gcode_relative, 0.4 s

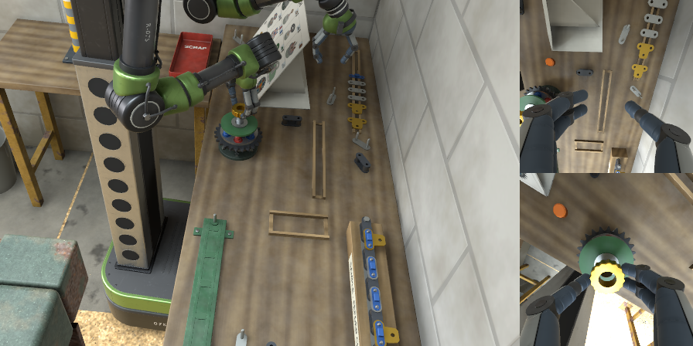R 225 11 977, -1 0 -100, 69 -73 -1, 41, tips 0 -30 145, 12 29 146, -12 29 146. L 463 160 1082, 0 0 -100, 100 6 0, 52, tips 0 35 145, 12 -34 146, -12 -34 146. Base. Camera 341 -1113 1894, -2 69 -72, 99 12 8

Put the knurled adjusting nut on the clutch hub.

T1 G91 G1 X0.0 Y1.1 Z-24.6 A0.0 B-0.6 C0.0 S26.6
T2 G91 G1 X0.0 Y0.0 Z0.0 A0.0 B0.0 C0.0 S52.2
